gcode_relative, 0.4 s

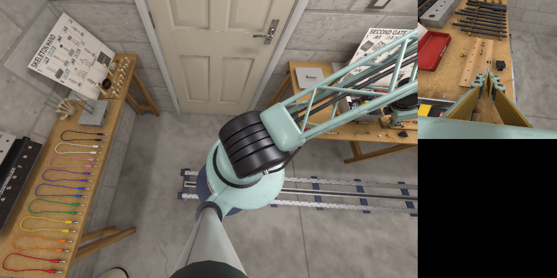R -443 -844 872, -49 -42 -76, -66 75 0, 2. Base. Head -45 69. Camera 20 170 1627, 26 -26 -93, -71 -71 0

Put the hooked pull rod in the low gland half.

G91 G1 X6.1 Y3.9 Z31.0 A0.0 B-0.3 C-6.3 S0.0
